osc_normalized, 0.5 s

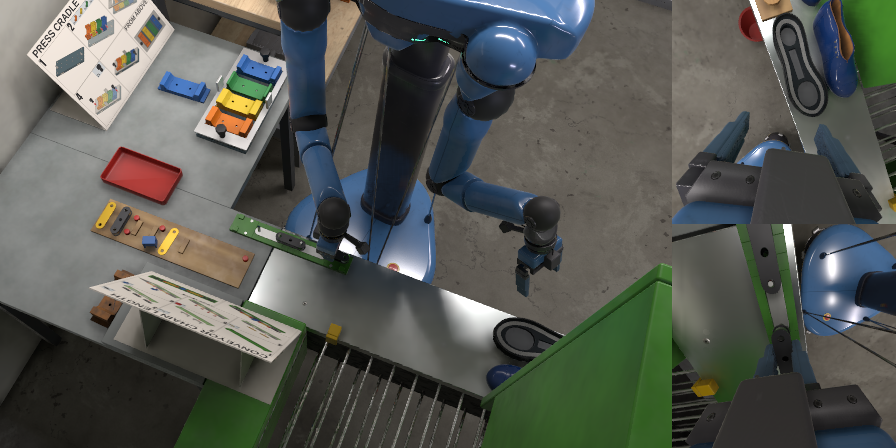R 346 32 59, 0 0 -100, -99 -16 0, 24. L 195 511 195, 13 35 -93, 93 -36 0, 94. Base. Camera 930 333 1589, -39 -20 -90, -51 86 4

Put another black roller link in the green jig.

[-0.001, -0.001, -0.148, 0.000, 0.000, 0.000, 1.00, 0.000, 0.000, 0.000, 0.000, 0.000, 0.000, -1.00, 0.000, 0.000, 0.000]
